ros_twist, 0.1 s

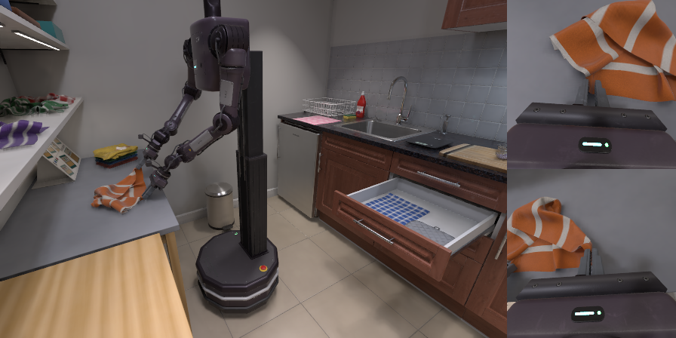R 442 -281 855, 71 5 -70, -2 -100 -9, 2. L 450 -30 797, 71 -4 -70, -2 -100 4, 12. Base. Camera 486 1117 1356, -44 -81 -39, -87 49 -2

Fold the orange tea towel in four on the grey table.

right_twist: {linear: {x: 0.000, y: 0.000, z: 0.000}, angular: {x: 0.00, y: 0.00, z: 0.00}}
right_gripper: {position: 0.000}
left_twist: {linear: {x: 0.000, y: 0.000, z: 0.000}, angular: {x: 0.00, y: 0.00, z: 0.00}}
left_gripper: {position: 0.008}
cmd_vel: {linear: {x: 0.000, y: 0.000}, angular: {z: 0.00}}
